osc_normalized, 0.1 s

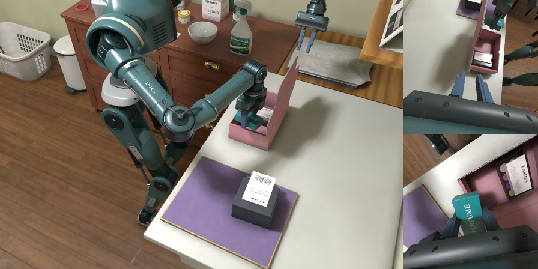R 464 -141 128, -1 -1 -100, 44 90 -1, 45. L 606 153 255, -12 -58 -80, -98 19 0, 24. Base. Camera 560 -1064 1027, -19 66 -73, 96 27 -1

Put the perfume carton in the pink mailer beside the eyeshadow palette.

[0.029, 0.101, 0.002, -0.001, -0.002, 0.110, 0.26, 0.000, 0.000, 0.000, 0.000, 0.000, 0.000, 0.57, 0.000, 0.000, 0.000]
